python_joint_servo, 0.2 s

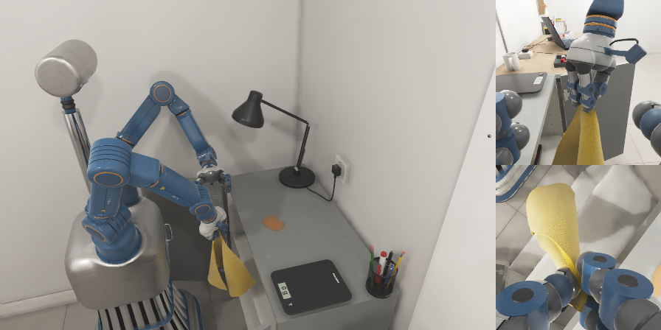R joints 40 11 33 136 -14 21 -37, 372 -183 890, 24 32 -92, 74 56 38, 0, tips 0 -9 117, 16 8 119, -16 8 120. L joints 4 37 0 123 75 69 -68, 391 -26 968, -3 -100 -8, -100 3 0, 82, tips 0 53 116, 15 -51 117, -15 -51 117. Torso joints 90. Camera 274 -1136 1760, 19 82 -53, 97 -24 -4
right.servo_j([0.702, 0.197, 0.577, 2.373, -0.249, 0.373, -0.638])
right.gripper.move(0.000)
right.move_thumb(0.000, -0.009, 0.117)
right.move_index(0.016, 0.008, 0.119)
right.move_middle(-0.016, 0.008, 0.120)
left.servo_j([0.077, 0.641, 0.001, 2.144, 1.308, 1.209, -1.178])
left.gripper.move(0.082)
left.move_thumb(0.000, 0.053, 0.116)
left.move_index(0.015, -0.051, 0.117)
left.move_middle(-0.015, -0.051, 0.117)
torso.move(0.090)

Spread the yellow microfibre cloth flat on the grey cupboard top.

right.servo_j([0.687, 0.089, 0.663, 2.300, -0.186, 0.596, -0.733])
right.move_thumb(0.000, 0.002, 0.109)
right.move_index(0.015, 0.000, 0.116)
right.move_middle(-0.015, 0.000, 0.116)
left.servo_j([0.077, 0.640, 0.001, 2.145, 1.309, 1.208, -1.179])
